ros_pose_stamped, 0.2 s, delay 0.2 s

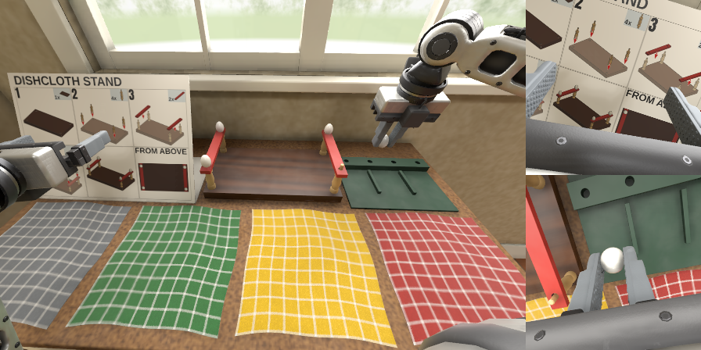R 418 -416 149, 20 -8 -98, -36 -93 1, 21. L 507 202 216, 96 -17 -21, -18 -98 0, 110. Base. Head -18 42. Camera 120 -26 407, 71 -23 -67, -31 -95 0
right_pose: {position: {x: 0.4176, y: -0.4158, z: 0.1486}, orientation: {x: 0.978, y: -0.180, z: 0.105, w: 0.022}}
right_gripper: {position: 0.0211}
left_pose: {position: {x: 0.5074, y: 0.2020, z: 0.2161}, orientation: {x: 0.774, y: -0.070, z: 0.627, w: 0.055}}
left_gripper: {position: 0.1100}
base: {forward: 0.0000, left: 0.0000, turn_left: 0.000}
head: {pan: -0.315, tilt: 0.734}

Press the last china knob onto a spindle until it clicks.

right_pose: {position: {x: 0.4063, y: -0.3438, z: 0.1515}, orientation: {x: 0.978, y: -0.179, z: 0.104, w: 0.021}}
right_gripper: {position: 0.0000}
left_pose: {position: {x: 0.5072, y: 0.2020, z: 0.2166}, orientation: {x: 0.774, y: -0.070, z: 0.627, w: 0.055}}
